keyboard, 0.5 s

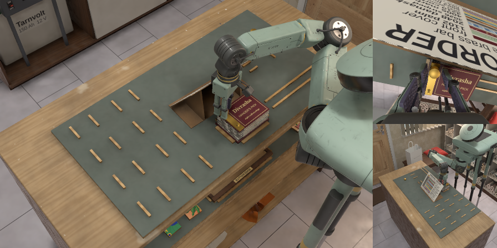R 112 1093 886, 0 100 0, 57 0 82, 33. Base. Camera 1198, -1 80 60, 100 1 0

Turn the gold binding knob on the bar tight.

> d1 f1 e10 x20
